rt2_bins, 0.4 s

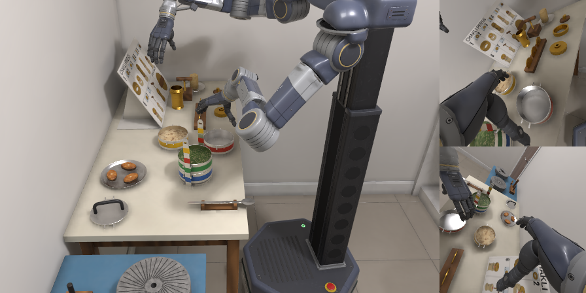R 525 -319 322, 0 1 -100, 42 91 0, 96, tips 13 -27 114, 21 121 114, 4 122 116, -13 122 113, -28 116 93. L 354 -124 138, 3 -4 -100, -67 74 -5, 96, tips 15 29 113, 21 -123 114, 4 -123 115, -13 -123 111, -28 -117 92. Base. Camera 531 1156 883, -12 -82 -56, -99 14 -1

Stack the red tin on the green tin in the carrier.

0 128 128 128 128 128 128 0 128 128 128 128 128 128 128 128 128 128 128 128 128 128 128 119 114 120 129 128 110 0 128 128 128 128 128 128 128 128 128 128 128 128 128 128 128 128 128 128
